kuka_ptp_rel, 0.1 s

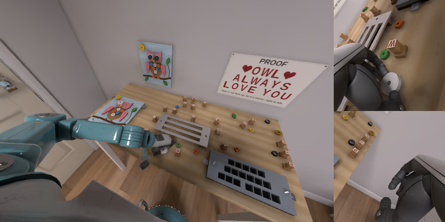R joints 82 122 -80 136 73 -47 34, 330 -473 167, 0 0 -100, 99 -17 0, 9, tips 18 29 106, 18 64 108, 7 43 74. L joints 49 56 -75 136 26 -62 46, 370 137 5, 0 0 -100, -81 59 0, 19, tips 17 -23 107, 17 -70 108, 7 -44 65. Torso joints 265. Base. Head 23 46. Camera 160 31 521, 64 27 -72, 39 -92 0

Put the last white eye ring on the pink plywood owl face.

R: GRIP(9.4)
L: PTP_REL {A1 1.68, A2 1.98, A3 1.57, A4 1.21, A5 3.31, A6 -0.43, A7 -0.39}
L: GRIP(4.0)
L: SET_middle({middle_x 0.0, middle_y -0.5, middle_z -1.6})
